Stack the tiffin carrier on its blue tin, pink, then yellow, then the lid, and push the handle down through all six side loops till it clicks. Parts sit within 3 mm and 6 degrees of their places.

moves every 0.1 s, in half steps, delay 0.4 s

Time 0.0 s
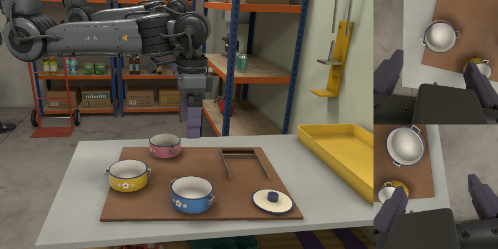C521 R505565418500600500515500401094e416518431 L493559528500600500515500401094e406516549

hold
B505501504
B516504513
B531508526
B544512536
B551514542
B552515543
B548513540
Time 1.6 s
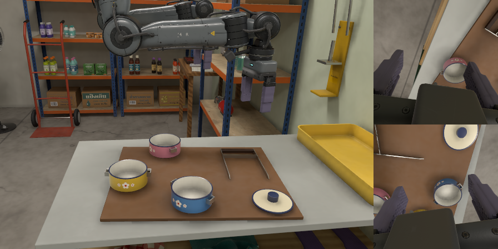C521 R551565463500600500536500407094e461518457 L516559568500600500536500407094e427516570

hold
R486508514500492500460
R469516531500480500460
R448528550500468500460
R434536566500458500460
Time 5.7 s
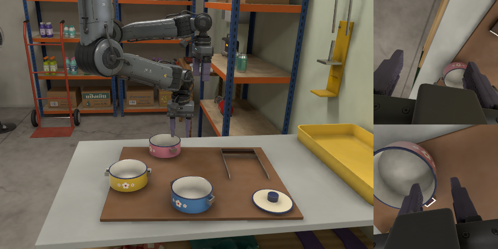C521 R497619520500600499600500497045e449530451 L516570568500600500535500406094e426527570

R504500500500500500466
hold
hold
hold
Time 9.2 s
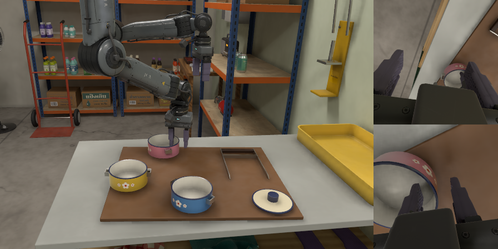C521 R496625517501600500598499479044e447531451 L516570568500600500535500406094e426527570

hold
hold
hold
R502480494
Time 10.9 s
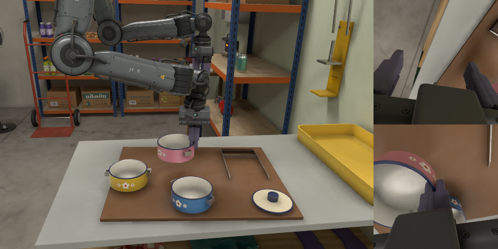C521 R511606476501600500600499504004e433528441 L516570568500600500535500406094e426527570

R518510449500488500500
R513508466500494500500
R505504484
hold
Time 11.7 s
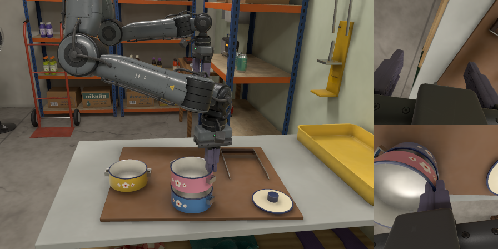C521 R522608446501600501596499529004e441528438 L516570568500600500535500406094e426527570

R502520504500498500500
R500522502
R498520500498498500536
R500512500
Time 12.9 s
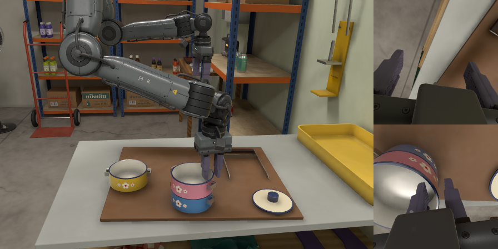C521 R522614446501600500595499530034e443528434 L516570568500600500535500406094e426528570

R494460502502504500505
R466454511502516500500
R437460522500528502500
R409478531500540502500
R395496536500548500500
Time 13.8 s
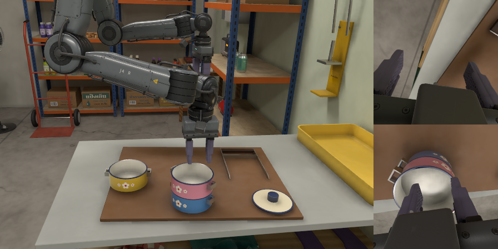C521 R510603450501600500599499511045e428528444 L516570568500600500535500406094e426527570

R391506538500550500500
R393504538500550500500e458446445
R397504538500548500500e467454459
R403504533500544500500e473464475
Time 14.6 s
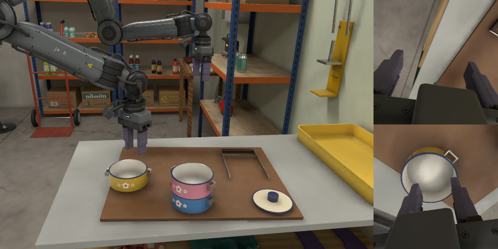C521 R459605468500600500576500435045e395504422 L516570568500600500535500406094e426527570

R484500505
R496500500500502500500
hold
hold
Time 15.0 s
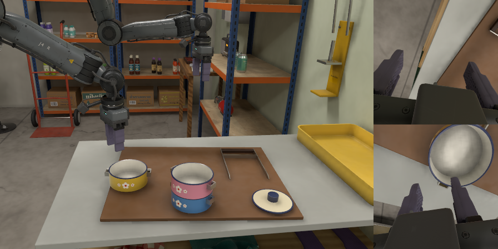C521 R447606473500600500561500421045e391501423 L516570568500600500535500406094e426527570

hold
hold
R510522508
R519548515
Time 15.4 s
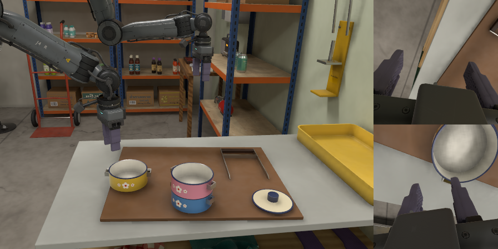C521 R445606473500600500559500419045e390500423 L516570568500600500535500406094e426527570

R523566517
R518570513500500500460
R510558508500500500460
R504540504500500500460
R500520500
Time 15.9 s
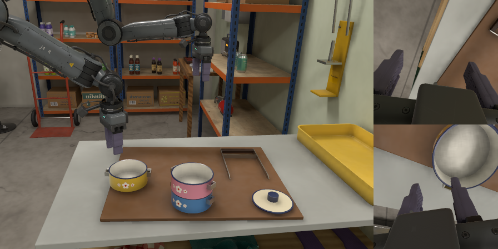C521 R447613475500600500559500419045e394506429 L516570568500600500535500406094e426527570

R500506500500500500470
hold
hold
hold
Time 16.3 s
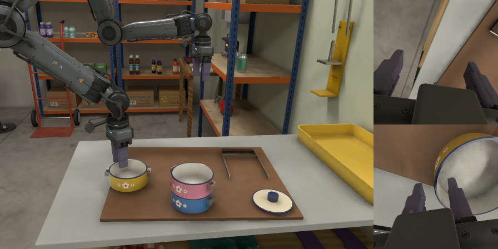C521 R449624477500600500559500419022e397511433 L516570568500600500535500406094e426527570

hold
R502480498
R508456496500504500500
R530434489500510500500
R549420484498516500500
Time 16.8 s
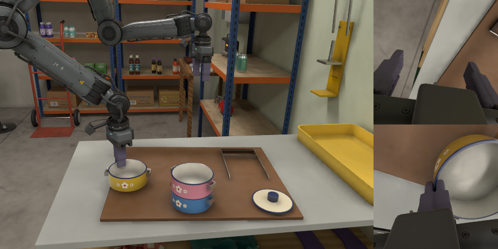C521 R449624477500600500559500419004e397511433 L516570568500600500535500406094e426527570

R567414478498520500500
R575416473500524500500
R585428471500528500500
R595444467500532498500
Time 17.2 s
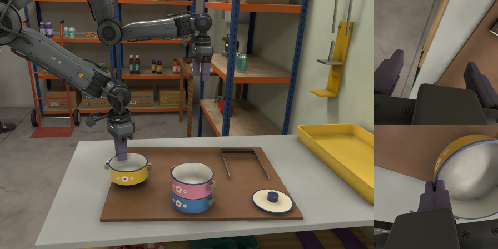C521 R454613475500600500554500416004e395507430 L516570568500600500535500406094e426527570

R607464464500536498500
R609482462498536500500
R607494462498536500500
R601500463498534498500
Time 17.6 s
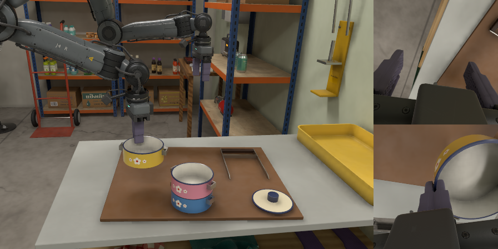C521 R471596469499600500537500407004e394510439 L516570568500600500535500406094e426527570

R585508471498528498500
R569514476498520500500
R547514480500514500500
R530510489500510500500
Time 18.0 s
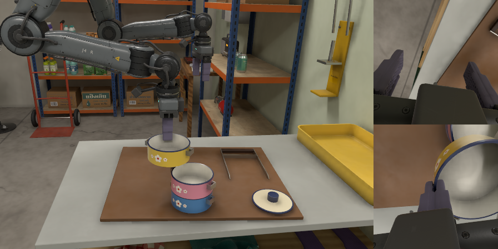C521 R492593462499600500513500401004e405519451 L516570568500600500535500406094e426527570

R514506496
hold
hold
hold
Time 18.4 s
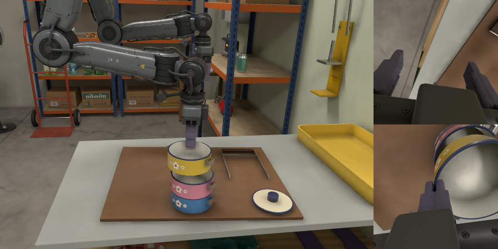C521 R508596456499600500495500400004e420526456 L516570568500600500535500406094e426527570

R500510500
R500520500498500498500
R500522502
R500518500
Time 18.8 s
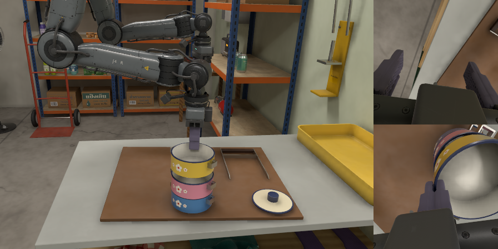C521 R509596456499600500494500400004e421527456 L516570568500600500535500406094e426527570

R502510498
R500502498
hold
hold
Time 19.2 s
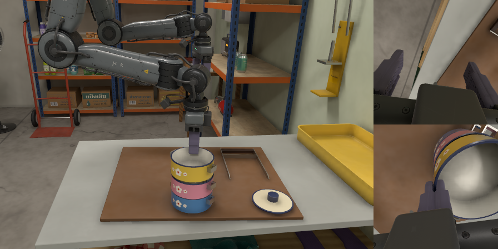C521 R509600456500600499494499400004e421527457 L516570568500600500535500406094e426527570

R500500500500500500512
hold
hold
hold
R500496500500500500524
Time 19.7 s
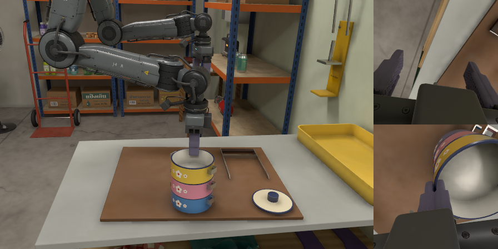C521 R509601456500600499494499400004e421527457 L516570568500600500535500406094e426527570

R500476500
R508456498500500498535
R548454492498506490500
R590470487495514480500
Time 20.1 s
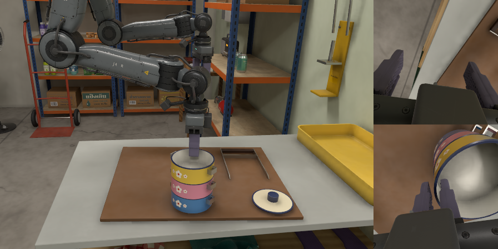C521 R509601456500600499494499400016e421527457 L516570568500600500535500406094e426527570

R613506482495520474500
R617542480495522470500
R613562482493522468500e571512536
R603568482493520470500e571506532
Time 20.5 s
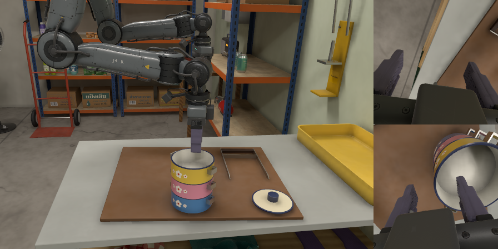C521 R513594455504600499492499400065e422527455 L516570568500600500535500406094e426527570

R588562487495518474500e565502522
R572550488495514478500e557500514
R552538492495510484500
R532526495498506490500
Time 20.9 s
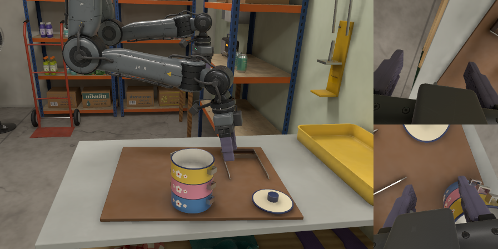C521 R542602451526596491474498403065e442530460 L516570568500600500535500406094e426528570

R514514498500504494500
hold
hold
hold
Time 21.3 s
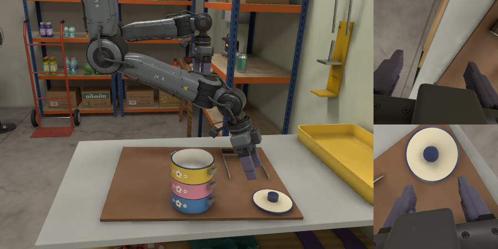C521 R555611448538592485465499406065e450530462 L516570568500600500535500406094e426527570

R518518493
R538538487
R549550480
R547556482500500502460
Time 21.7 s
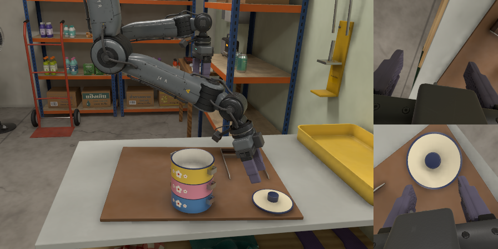C521 R557613448540590484464500407065e452530463 L516570568500600500535500406094e426527570

R534550487500500502460
R522534493500500500460
R506520498
R500506500500500500460
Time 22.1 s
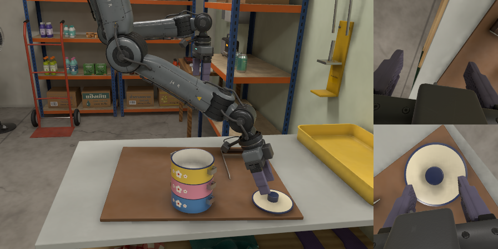C521 R565622445539591484463500407065e463529461 L516570568500600500535500406094e426527570

R500500500500500500460
hold
hold
hold
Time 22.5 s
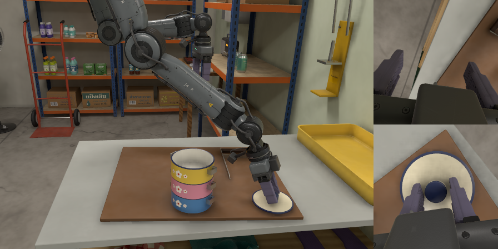C521 R569629444539591484464500407031e475526459 L516570568500600500535500406094e426527570

hold
R498478498
R492452498
R474428499
R458410499
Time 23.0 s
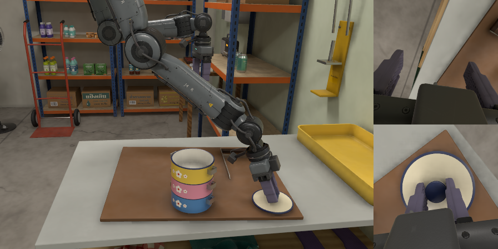C521 R569629444539591484464500407030e475526459 L516570568500600500535500406094e426527570

R448400498
R442394498
R432398498
R420408497
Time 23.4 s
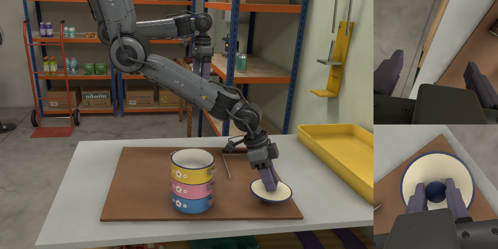C521 R565616443539591484464500407030e465529460 L516570568500600500535500406094e426527570

R404432495
R390456496
R382480498
R386496494e388462492
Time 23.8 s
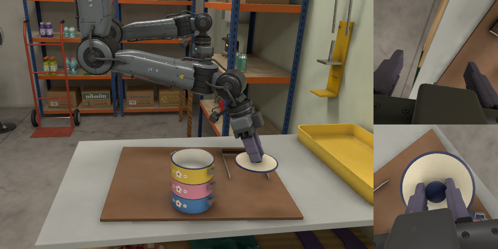C521 R549591443539591484464500407030e439530458 L516570568500600500535500406094e426527570

R402508493e401460467
R420512495e423462469
R442514500e447470476
R462514501e467478473
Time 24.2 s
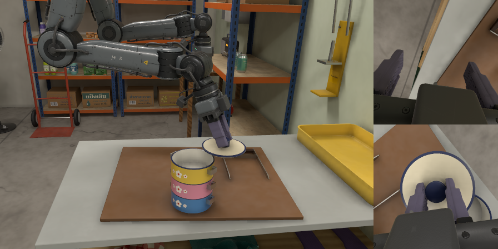C521 R524585442539591484463500407030e414524457 L516570568500600500535500406094e426527570

R482508499e485488478
hold
hold
hold
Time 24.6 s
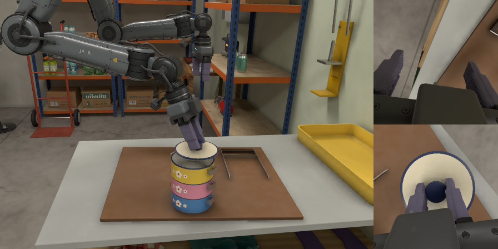C521 R510588441539591484464500407030e401517450 L516570568500600500535500406094e426528570

R500510500
R500522502
R500522502
R500518500500500500530
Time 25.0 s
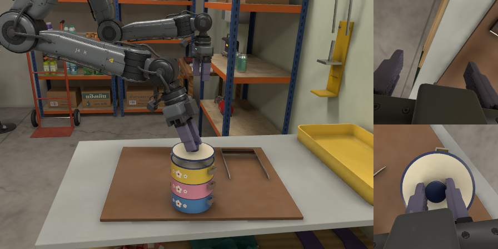C521 R509589441539591484464500407030e401517449 L516570568500600500535500406094e426527570

R500512500
hold
R500502500
hold
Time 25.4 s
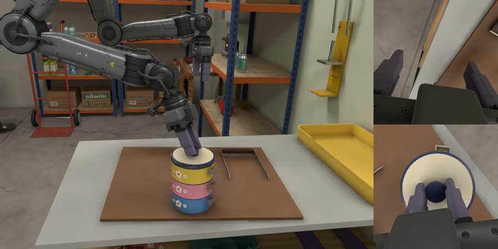C521 R509593441539591484464500407030e402517450 L516570568500600500535500406094e426527570

hold
hold
hold
R496478502
